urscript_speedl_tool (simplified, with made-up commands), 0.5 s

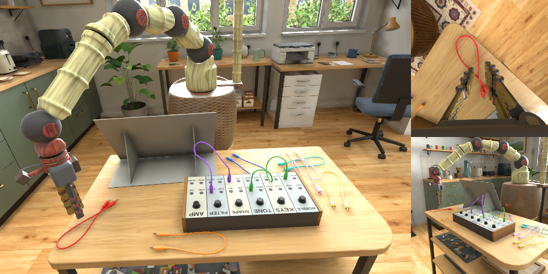R -409 514 515, 0 100 1, -70 0 71, 26. Base. Camera 576, -2 48 88, 100 4 0

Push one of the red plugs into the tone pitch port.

speedl(in_tool([-0.004, -0.001, 0.017, 0.00, 0.00, 0.03]), a=5)
rq_move(205)
set_base([0.000, 0.000, 0.000])
